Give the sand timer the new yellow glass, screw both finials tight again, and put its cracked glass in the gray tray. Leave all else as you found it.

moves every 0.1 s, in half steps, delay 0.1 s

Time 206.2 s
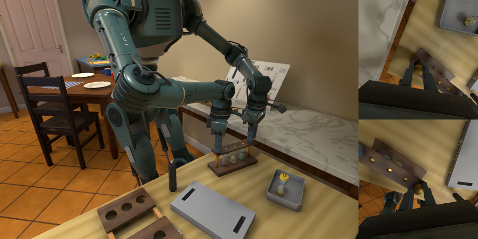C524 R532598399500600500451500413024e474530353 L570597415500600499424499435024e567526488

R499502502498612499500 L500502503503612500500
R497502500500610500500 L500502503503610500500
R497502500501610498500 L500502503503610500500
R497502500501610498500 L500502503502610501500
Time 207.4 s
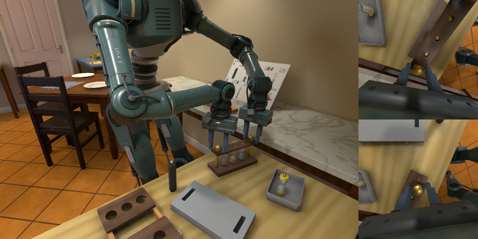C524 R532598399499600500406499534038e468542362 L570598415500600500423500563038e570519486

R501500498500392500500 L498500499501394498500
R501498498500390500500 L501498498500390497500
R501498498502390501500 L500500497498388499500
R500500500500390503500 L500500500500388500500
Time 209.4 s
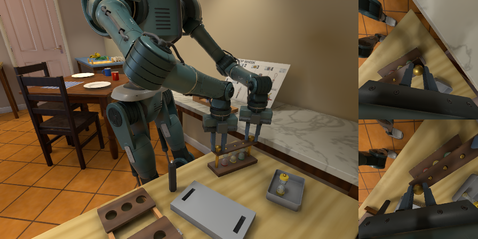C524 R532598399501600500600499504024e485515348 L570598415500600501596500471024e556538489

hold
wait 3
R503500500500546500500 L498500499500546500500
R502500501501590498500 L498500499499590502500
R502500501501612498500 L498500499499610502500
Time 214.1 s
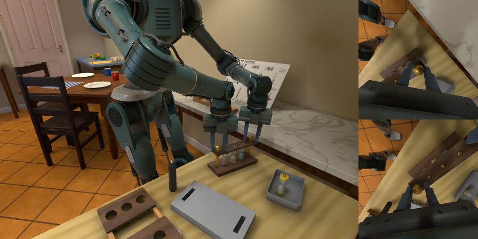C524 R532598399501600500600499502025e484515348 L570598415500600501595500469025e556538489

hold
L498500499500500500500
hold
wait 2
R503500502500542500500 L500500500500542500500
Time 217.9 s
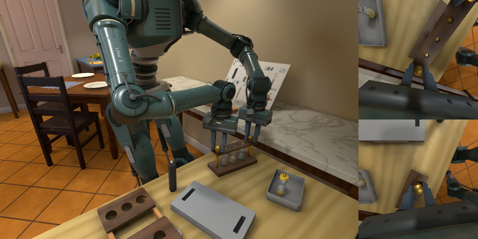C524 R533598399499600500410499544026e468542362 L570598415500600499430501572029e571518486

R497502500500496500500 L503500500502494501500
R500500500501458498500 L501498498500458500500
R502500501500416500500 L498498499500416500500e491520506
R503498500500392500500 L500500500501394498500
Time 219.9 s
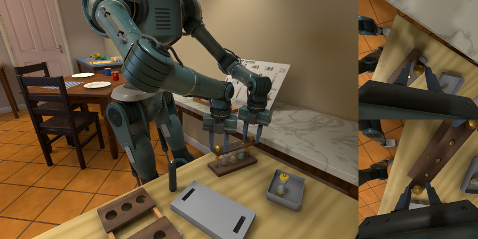C524 R532598399501600500600499491037e485515348 L570598415500600500591500458034e557537489

R500498500500472500500 L500500500500470500500
hold
R503498500500500500500
hold
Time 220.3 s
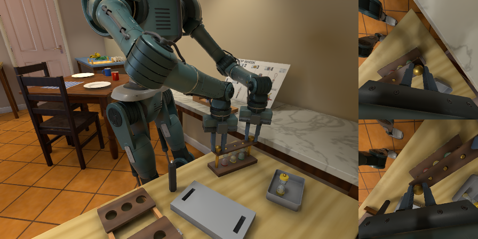C524 R532598399500600500600500504024e485514348 L570598415500600500596500470024e556538489

hold
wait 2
R502500501500528500500 L498500499500528500500
R500500500501554498500 L500500500500554500500
R500500500501566498500 L500500500500566500500
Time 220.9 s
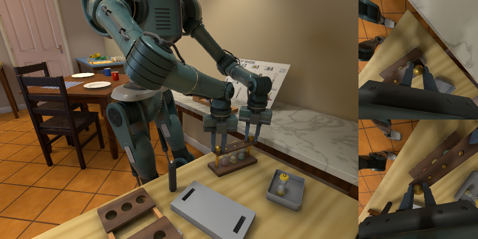C524 R532598399500600500599500485024e484516348 L570598415500600500588500453024e557537489

R500500500501566498500 L500500500500566500500
R500500500501566498500 L500500500500566500500
R500500500501566498500 L500500500500566500500
R500500500501568498500 L500500500500566500500
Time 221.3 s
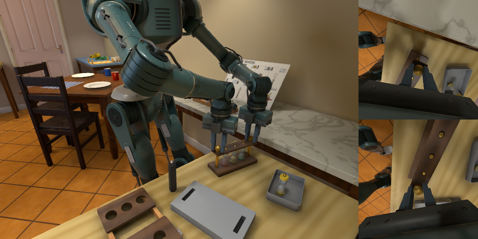C524 R532598399500600500581500441024e482519349 L570598415500600500556500417024e560534489

R500500500500568497500 L500500500500566500500
R500500500500566497500 L500500500500566500500
R500500500500566497500 L500500500502566501500
R500500500500566497500 L500502500502566501500
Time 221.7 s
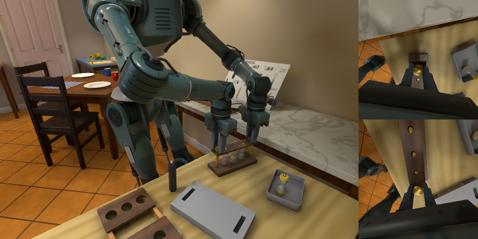C524 R532598399500600500544500410024e479523350 L570598415501600500511500401024e563531489

R499500502500566497500 L500500500502566501500
R499500502500566497500 L499502502502568501500
R500500500500564497500 L500502503502564501500
R500500500500484500500 L500500500500484500500
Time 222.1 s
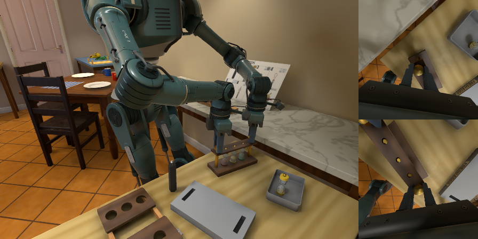C524 R532598399500600500499500400024e477527351 L570598415501600500465500406024e565528489

hold
hold
hold
hold
R500500500500512500500 L501500498500508500500
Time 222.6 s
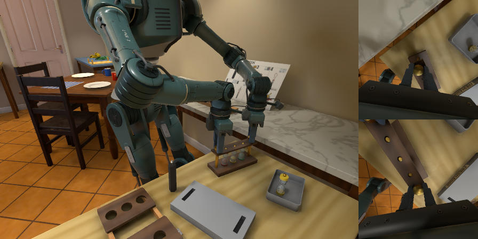C524 R532598399500600500516500401024e478525351 L570598415501600500482500402024e564529489

R499500502500524500500 L501500498500520500500
R500500500500532500500 L500500500500528500500
R501500498500532500500 L499500502500528500500
R500500497500522500500 L499500502500520500500
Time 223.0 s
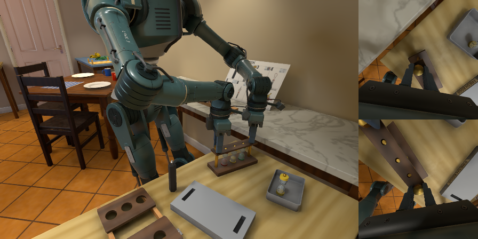C524 R532598399500600500501500400024e477527352 L570598415501600500469500405024e565528488

hold
hold
R502500497500504500522 L499500502500502500522
hold
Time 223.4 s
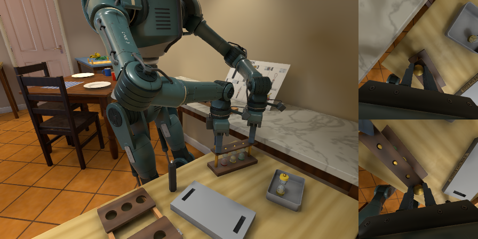C524 R532598399500600500495500400024e477527352 L570598415501600500464500407024e565528488

L499500502
hold
R499496502 L500496500
R499476502 L500478500
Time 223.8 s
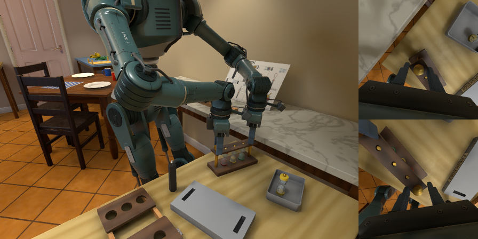C524 R532598399500600500494500400046e477527352 L570598415501600500464500407046e565528489

R497452498500500500534 L503456502498500499534
R482430491499500492500 L510434513494500495500
R459422484496500482500 L522422524490500490500
R441424479494500475500 L532422537482500484500
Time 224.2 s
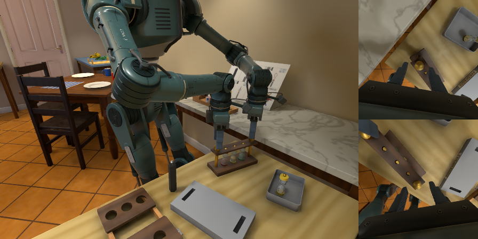C524 R530587398504600499494499400064e472522346 L571587417503600496463498407062e569524495

R434438475493500472500 L538434546477500480500
R443454480495500476500 L533452542480500483500
R459468484498500483500 L523466530487500488500
R479484492499500492500 L512482514
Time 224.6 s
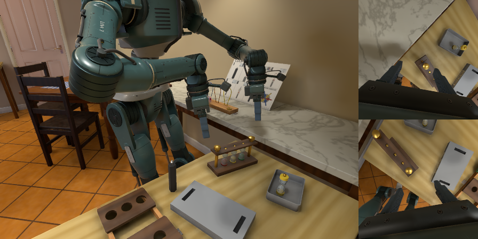C524 R517575394522597495493497400080e456516338 L578575425516597483463490408080e573520511

R492496497
hold
hold
hold
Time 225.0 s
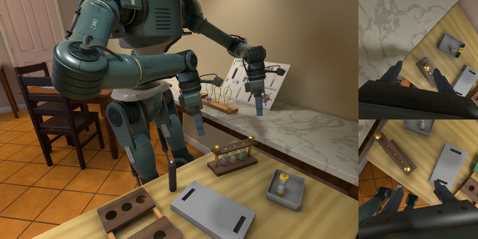C524 R516574393525597495493496400080e454516338 L579573426517597481463489408080e573519512

hold
hold
hold
hold
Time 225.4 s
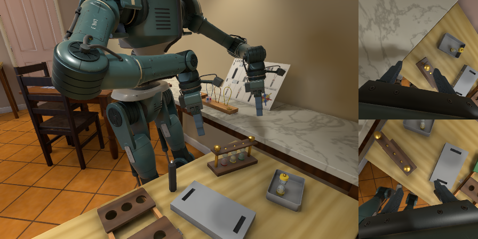C524 R516574393524597495493496400080e454516338 L579573426517597481463489408080e573519511

hold
hold
hold
hold
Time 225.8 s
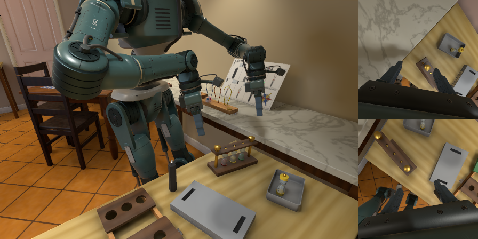C524 R516574393524597495493496400080e454516338 L579573426517597481463489408080e573519511

done
